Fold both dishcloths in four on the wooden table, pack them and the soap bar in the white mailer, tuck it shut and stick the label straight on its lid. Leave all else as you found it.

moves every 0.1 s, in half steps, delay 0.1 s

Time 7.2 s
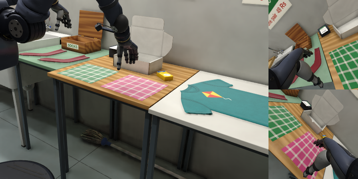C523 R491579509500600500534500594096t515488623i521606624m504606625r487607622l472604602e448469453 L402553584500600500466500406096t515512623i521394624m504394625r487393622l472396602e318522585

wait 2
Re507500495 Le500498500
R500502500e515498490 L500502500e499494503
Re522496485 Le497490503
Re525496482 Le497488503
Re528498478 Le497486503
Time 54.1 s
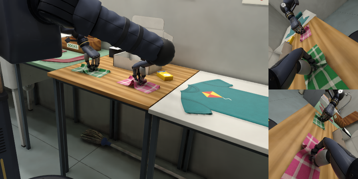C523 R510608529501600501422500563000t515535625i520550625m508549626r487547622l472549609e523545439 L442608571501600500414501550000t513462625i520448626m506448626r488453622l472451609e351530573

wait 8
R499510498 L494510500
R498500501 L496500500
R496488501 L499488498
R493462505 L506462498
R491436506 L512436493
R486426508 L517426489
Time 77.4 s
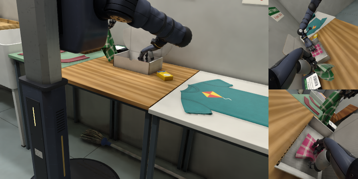C523 R523603597500600500418500557042t512517624i521582625m504567625r488580622l472571609e553543509 L461554626500600500414500550000t515457624i523446625m505449626r488453622l473451609e372516607

R493408505l501505500
R492408501
R494412490e519456493
R497418475e525456482
R498426456
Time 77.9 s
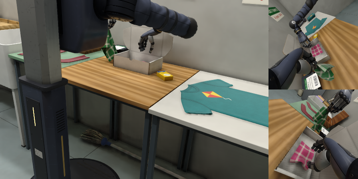C523 R521577596500600501418500557045t514517624i521577625m504577625r488577622l473579609e558531507 L461554626500600500414500550000t515457624i523446625m505449626r488453622l473451609e372515607

R498438447
R499462464
hold
hold
hold
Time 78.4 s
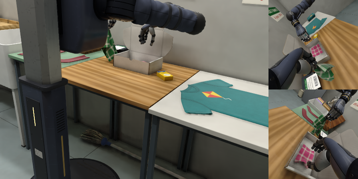C523 R521568588500600501418500557045t514517624i521577625m504577625r488577622l473579609e562528501 L461554626500600500414500550000t515457624i523446625m505449626r488453622l473451609e372516607

hold
hold
hold
hold
hold
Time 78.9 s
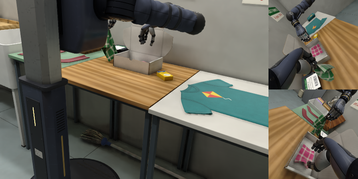C523 R521569588500600500418500557045t514517624i521577625m504577625r488577622l473579609e562528501 L461554626500600500414500550000t515457624i523446625m505449626r488453622l473451609e372516607

hold
hold
hold
hold
hold
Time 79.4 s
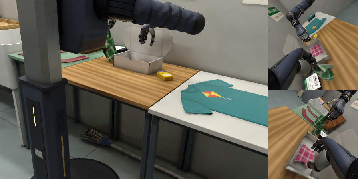C523 R521569588500600500418500557045t514517624i521577625m504577625r488577622l473579609e562528501 L461554626500600500414500550000t515457624i523446625m505449626r488453622l473451609e372516607

B498500500
B489500500
B475500500
B461500499
B450500499
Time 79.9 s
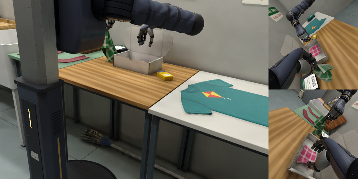C523 R516569582499600500418500557045t514517624i521577625m504577625r488577622l473579609e557528493 L457555619500600499414500550000t515458624i523446625m505449626r488453622l473451609e367516598

B443500499
B440500499
B442500499
B447500499
B456500499
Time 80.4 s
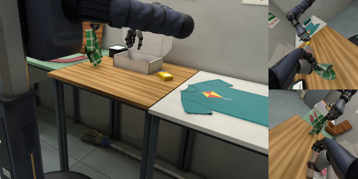C523 R501568556500600500418500557045t514517624i521577625m504577625r488577622l473579609e544528472 L441554594500600500414500550000t515458624i523446625m505449626r488453622l473451609e354516577

B467500499
B482500500
hold
hold
hold
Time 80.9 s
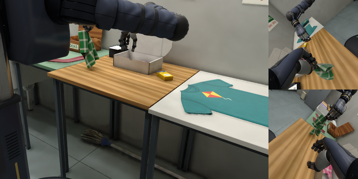C523 R495569546500600500418500558045t514517624i521577625m504577625r488577622l473579609e536528459 L435554584500600500414500551000t515457624i523446625m505449626r488453622l473451609e346516565

hold
hold
hold
hold
hold
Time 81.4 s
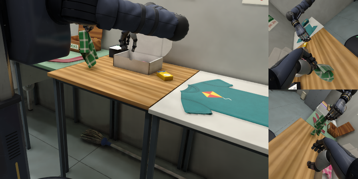C523 R495568546500600500418500558045t514517624i521577625m504577625r488577622l473579609e536528459 L435554584500600500414500550000t515457624i523446625m505449626r488453622l473451609e346516565

hold
hold
hold
hold
hold
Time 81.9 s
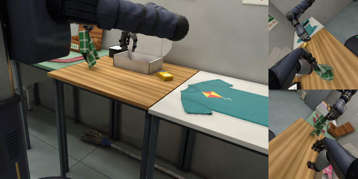C523 R495568547500600500418500558045t514517624i521577625m504577625r488577622l473579609e536528459 L435554584500600500414500550000t515457624i523446625m505449626r488453622l473451609e346516565

L533502502
L565504502
L582506502
L582506502500502500500
L578506501
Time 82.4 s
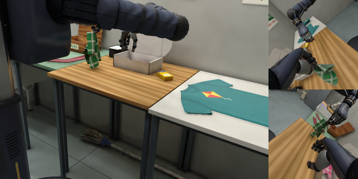C523 R495569547500600500418500558045t514517624i521577625m504577625r488577622l473579609e536528459 L451555585500600499414500551000t515457624i523446625m505449626r488453622l473451609e361516568

L572508502e572498502
L559518496502500499500e556500499
L542530488e536510499
L522544479e513520499
L502554473e489522500
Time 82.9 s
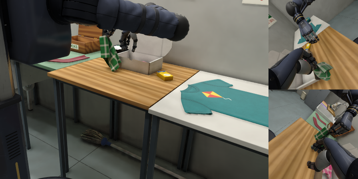C523 R495569547500600500418500558045t514517624i521577625m504577625r488577622l473579609e536528459 L465562583500600499414500551000t515458624i523446625m505449626r488453622l473451609e374518568

L489556468e476528499
L482554464e467528498
L477550459e462524498
L472550457e460522497
L472548457
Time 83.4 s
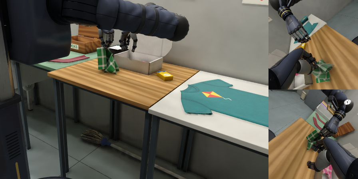C523 R495569547500600500418500558045t514517624i521577625m504577625r488577622l473579609e536528459 L461575574500600500414500551000t515457624i523446625m505449626r488453622l473451609e367524567

L470550458
L472550457
L473548459
L473550459m500510495
L472550457
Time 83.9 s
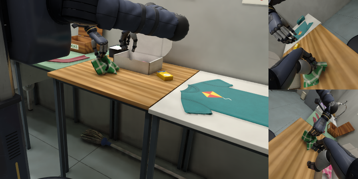C523 R495569547500600500418500558045t514517624i521577625m504577625r488577622l473579609e536528459 L453590562500600500414500551000t515458624i523446625m505449626r488453622l473451609e356531565

L472548457e478512494
L473548459
L473546459
L476542460
L477534464
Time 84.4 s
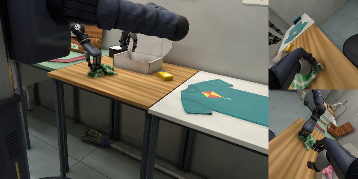C523 R495569547500600500418500558045t514517624i521577625m504577625r488577622l473579609e536528459 L445602551500600500414500551000t515458624i523446625m505449626r488453622l473451609e350535563

L479526469
L488514481
hold
hold
hold
R474524521500506500500t501505500i500495500m500495500r500495500l500496500
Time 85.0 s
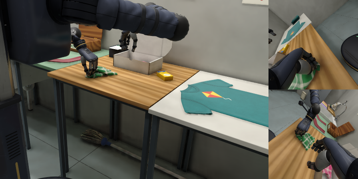C523 R495569547500600500418500558045t514517624i521577625m504577625r488577622l473579609e536528459 L443606546500600500414500551000t515458624i523446625m505449626r488453622l473451609e347537562

R448548542500514500500
R434560552500518500500i500495500l500496500
R437558553500518500500t500507500l500498500
R436558551500516500500t500501500
R437556548500516500500t500505499i500497499m500498499e459518549
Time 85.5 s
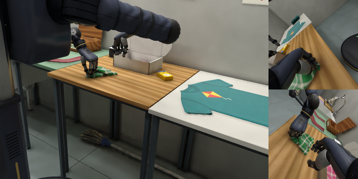C523 R483580557500600500425500567034t515522624i521571625m504572625r488572622l473575609e530533468 L443606547500600500414500551000t515458624i523446625m505449626r488453622l473451609e347537562

R437558548502518499500t500498500i500500501m500499500
R440558550502518499500i500501500
R451556539500512500500
R469550525500508500500
R485544512
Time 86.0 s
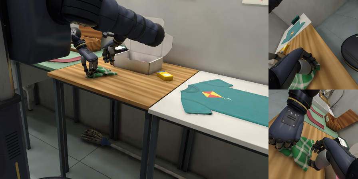C523 R466597570500600499436501577033t515523624i521571625m504571625r488572622l473574609e516541482 L443606547500600500414500551000t515458624i523446625m505449626r488453622l473451609e347537562

R493540505502502499500
R498540501
R500538500
R500524500
hold
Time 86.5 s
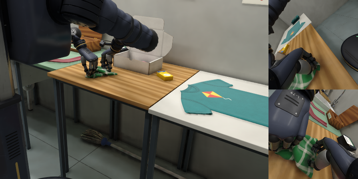C523 R465607571500600499437500578034t515522624i521571625m504571625r488572622l473574609e512546482 L443606546500600500414500551000t515458624i523446625m505449626r488453622l473451609e347537562

hold
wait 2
R500498500t500504500i500496500m500495500r500494500l500495500
R500496500
Ri500496500m500495500r500494500l500495500
Rt500503500i500496500m500495500r500494500l500495500
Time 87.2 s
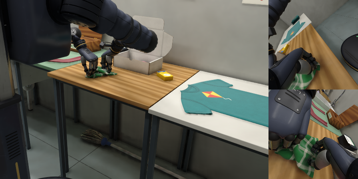C523 R465607571500600500437500578027t515526624i521568625m504567625r488567622l472570609e513545482 L443606546500600500414500551000t515457624i523446625m505449626r488453622l473451609e347537562

Rt500503500i500496500m500495500r500494500l500495500
Ri500496500m500495500r500494500l500495500
Rt500503500i500496500m500495500r500494500l500495500
Rt500504500i500496500m500495500r500494500l500495500
Ri500496500m500495500r500494500l500494500
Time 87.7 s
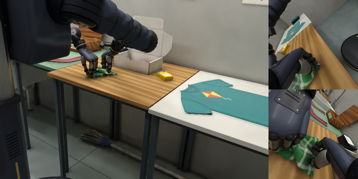C523 R465607571500600500437500578017t515529624i521562625m504559625r488558622l472563609e513545482 L443606546500600500414500551000t515457624i523446625m505449626r488453622l473451609e347537562

Rt500504500i500496500m500495500r500494500l500494500
Rt500504500i500496500m500495500r500494499l500494500
Rt500504500i500496500m500495500r500494499l500494500
Rt499504500i500495500m500495500r500495500l500494500
Rt499504500i500495500m500495500l501495500
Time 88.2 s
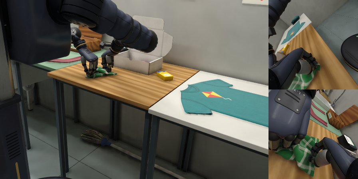C523 R465607571500600500437500578004t516535624i521556625m504552626r488549621l472553610e513545482 L443606546500600500414500551000t515457624i523446625m505449626r488453622l473451609e347537562

R500498500t500505500i500495500m500495499
R502494499500498500500t500505500i500495499 L501496497
R508472503500490500500t500506500i500494499m500497499 L510478494
R516450507500482500500t500504499i500497499m500498499 L519456488
R522438511501478502500t502517494i499491497m500494497e507464512 L526444485
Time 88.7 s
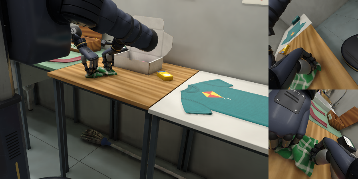C523 R467601572500600500432500573000t515537626i522552626m504549626r488547622l473549609e513543483 L445601545500600500414500551000t515458624i523446625m505449626r488453622l473451609e348535563

R526438511500478500500t503530487i498484493m501490495e503466514 L528440483
R527436513500480500500t505539481i498481491m501488493e500468515 L528438485
R524440512500482500500 L527440487
R516462509500488500500 L516462492
L505486496
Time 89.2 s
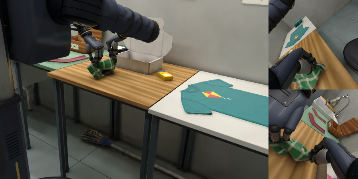C523 R473587575500600500421500561000t515538625i521550626m505549626r488547622l473549609e514536486 L451587542500600500414500551000t515458624i523446625m505449626r488453622l473451609e353530565

hold
L500500500
hold
R500498500
hold
hold
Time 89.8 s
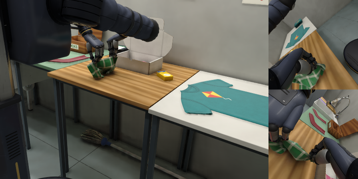C523 R473586575500600500420500560000t515539625i520551626m505549626r488547622l473549609e513535486 L451586542500600500414500551000t515458624i523446625m505449626r488453622l473451609e354530565

Ri499479490
hold
L500500500
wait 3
R516472492500498500500 L512470487e513482506
R531442486500496500500 L525442475e530468510
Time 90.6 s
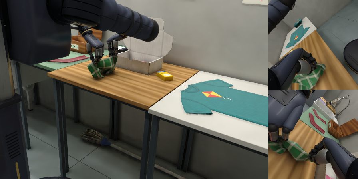C523 R473586575500600500420500560000t515539625i521551626m505549626r488547622l473549609e513535486 L451586541500600500414500551000t515458624i523446625m505449626r488453622l473451609e354530565

R539428480500496500500 L530428467
R537436479500496500500 L526436468
R524458490 L516460481
R508484499500498500500 L503486492
hold
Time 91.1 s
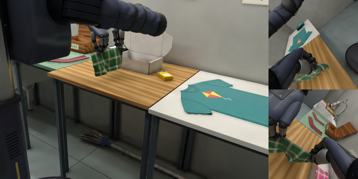C523 R481571570500600500418500558000t515539625i521551626m505549626r488547622l473549609e520528483 L458571535500600500414500551000t515457624i523446625m505449626r488452622l473451609e361523567

hold
hold
hold
hold
hold
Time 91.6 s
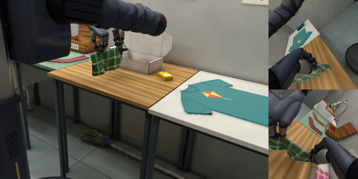C523 R481571570500600500418500557000t515539625i521551626m505549626r488547622l473549609e520528483 L458571535500600500414500551000t515457624i523445625m505450626r488452622l473451609e361523567

hold
hold
hold
hold
hold
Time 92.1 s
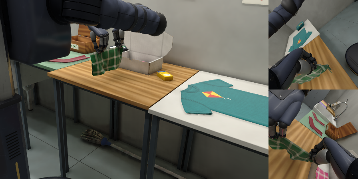C523 R481571570500600500418500557000t515539625i521551626m505549626r488547622l473549609e520528483 L458571535500600500414500551000t515457624i523445625m505450626r488452622l473451609e361523567

hold
hold
hold
hold
R516524496 L512526491
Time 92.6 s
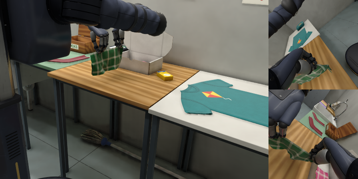C523 R481571570500600500418500557000t515539625i521551626m505549626r488547622l473549609e520528483 L458571535500600500414500551000t515457624i523445625m505450626r488452622l473451609e361523567

R529548486 L526548485
R539554480 L539554478
R544546476 L543548472
R545544473 L541546469
R547546471e520516469 L541544469e551520493
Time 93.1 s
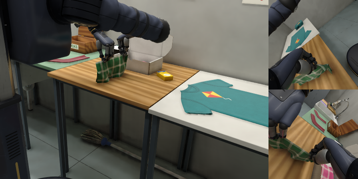C523 R489582566500600500418500557000t515539625i521551626m505549626r488547622l473549609e523534478 L466582531500600500414500551000t515457624i523445625m505450626r488452622l473451609e369528566

R547546471 L543546468
R547546473 L543548468
R545548473 L543550468
R545548473 L541548469
R545548473 L541548469
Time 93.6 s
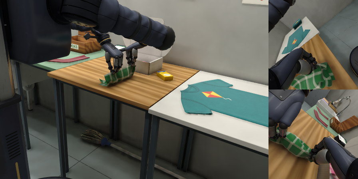C523 R501594558500600500418500557000t515539625i521551626m505549626r488547622l473549609e527539469 L478594523500600500414500551000t515457624i522445625m505450626r488452622l473451609e383535563

R547546473 L541548469
R547548471 L543548468
R544544474 L539546469
R528528485 L524530480e528512485
hold
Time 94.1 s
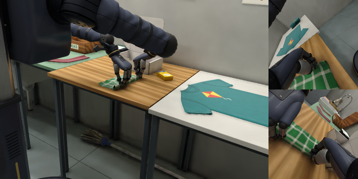C523 R512606551499600500418500557000t515539625i521552626m505549626r488547622l473549609e529544463 L489606515500600500414500551000t515457624i522445625m505450626r488452622l473451609e396542557

hold
hold
R504500499t503531485i499483492m500492495r499503500l499502500 L500504496t503473486i498512495m499506496r499497500l498497501
R509500496t501511494i500499498m499507499r498514502l497512501 L506504493t501497497i498494500m498489500r499485502l496484503
R509500496t500485500i501517500m499518501r499522501l498524501 L506502493t500527501i499478501m499473501r498468502l497471502
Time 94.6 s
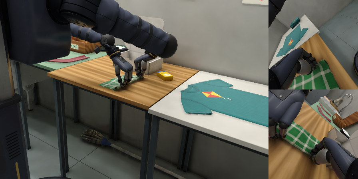C523 R513606550500600500418500557000t515539625i519553626m505549626r487548622l472550609e529545462 L490606515500600500414500551000t515457624i522445625m504449625r487450622l472449610e397542556

R509500496t499476500i502521500m499526500r500523501l500526500 L506500493t500536501i499474501m500470500r499468500l501467499
R507500495t499473501i501520500m500522500r501514499 L505500496t500537501i499477501r501480498l502479498
R507494495t500486500i500513500r501508498 L505494496t500518499i500485499m500486499r502491498l502489498
R504464494t500496499i500505499m500504499r501506499l501503499e514478492 L504460499r502494499l502494498
R500436496500504500500t500501500e523466487 L497424508500498500500
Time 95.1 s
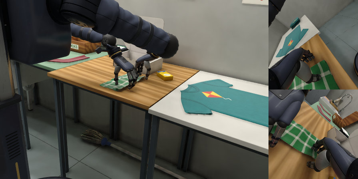C523 R515605549500600500418500557046t515516624i521576626m504577626r487574622l472578610e530544461 L492605514500600500414500551064t515494624i521415626m504415625r487416622l471413610e399542555

R494442491500518500500r500503500 L471416535496486501500i500499500
R487466488500536500500 L443426563493474503500l500499500
R480488488500548500500 L426436585493466503500
R473502487498554501500 L419442594493464505500e397458532
R470508484498560501500 L418446597491464506500e396456524
